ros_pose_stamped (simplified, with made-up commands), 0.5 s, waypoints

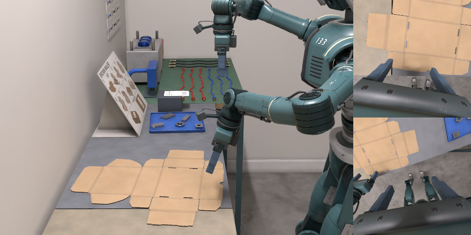R 425 -2 330, 0 0 -100, 0 -100 0, 95. L 437 264 112, 32 1 -95, -8 -100 -3, 94. Base. Camera 359 1585 727, 13 -93 -34, -99 -13 -2
right_pose: {position: {x: 0.4248, y: -0.0022, z: 0.3301}, orientation: {x: 1.000, y: -0.001, z: 0.001, w: 0.001}}
right_gripper: {position: 0.0950}
left_pose: {position: {x: 0.4371, y: 0.2641, z: 0.1120}, orientation: {x: -0.986, y: 0.042, z: -0.162, w: 0.010}}
left_gripper: {position: 0.0941}
base: {forward: 0.0000, left: 0.0000, turn_left: 0.000}

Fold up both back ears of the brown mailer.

right_pose: {position: {x: 0.4729, y: -0.0449, z: 0.2514}, orientation: {x: 1.000, y: -0.018, z: 0.002, w: -0.001}}
right_gripper: {position: 0.0532}
left_pose: {position: {x: 0.4948, y: 0.2628, z: 0.1119}, orientation: {x: -0.994, y: 0.043, z: -0.105, w: 0.010}}
left_gripper: {position: 0.0531}
